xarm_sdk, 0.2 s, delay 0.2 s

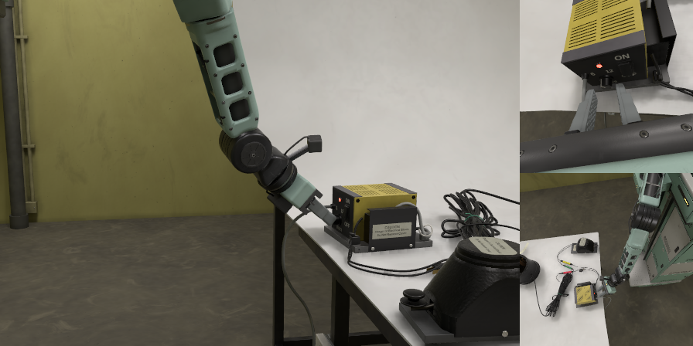R 611 451 53, 71 32 -63, 26 -95 -19, 29. Camera 310 -591 326, 17 97 -18, 99 -17 0
arm.set_servo_cartesian([611.0, 451.0, 53.2, -163.0, -48.8, 2.6])
arm.set_gripper_position(224)

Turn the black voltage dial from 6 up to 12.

arm.set_servo_cartesian([620.6, 454.6, 44.0, -162.3, -48.8, 2.5])
